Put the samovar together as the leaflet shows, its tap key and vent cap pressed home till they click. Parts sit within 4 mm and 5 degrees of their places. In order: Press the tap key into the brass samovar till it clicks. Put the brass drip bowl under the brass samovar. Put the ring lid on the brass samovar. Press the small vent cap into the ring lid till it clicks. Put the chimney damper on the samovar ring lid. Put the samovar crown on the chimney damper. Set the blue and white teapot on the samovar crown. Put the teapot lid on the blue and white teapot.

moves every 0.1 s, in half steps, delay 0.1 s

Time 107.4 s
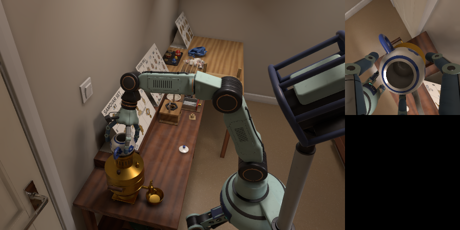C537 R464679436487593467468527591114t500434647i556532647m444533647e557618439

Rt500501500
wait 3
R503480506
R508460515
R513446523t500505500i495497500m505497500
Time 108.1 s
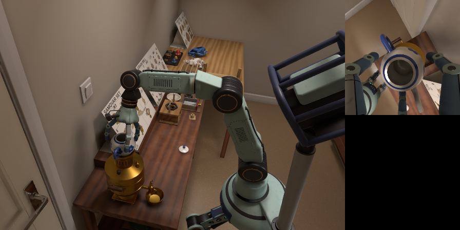C537 R464674438487593467468527591114t500435647i556532647m443533647e557617439

R518440530502502501500t500504500i497498500m503498500
R528444542504504500500t500501500i499500500m501500500
R538456552504504500500t500509500i489494500m511494500
R549480557504504500500t500502500i497498500m503498500
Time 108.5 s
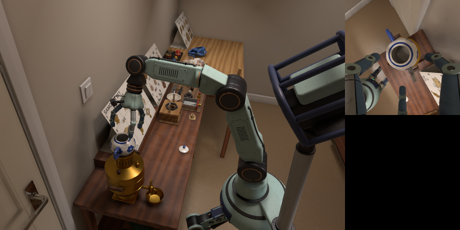C537 R472662448485594470470525592098t500442647i549528647m451529647e561615440

R553504557507504499500t500502500i497498500m503498500
R556522557507504499500t500501500
R555532554507504499500i498499500m503498500
R554540553509506500500t500503500
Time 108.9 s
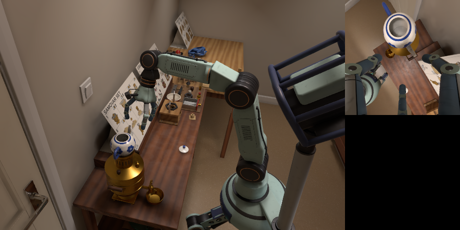C537 R482666459484595474472521594096t500443647i548528647m452528647e570612438

R553544550509506500500t500504500i494496500m506496500
R552548548509506500500t500516499i480489497m519489497
R552552548512506499500t500503500i496498500m504498500
R550554547512508499500t500502500i501501500m499501500
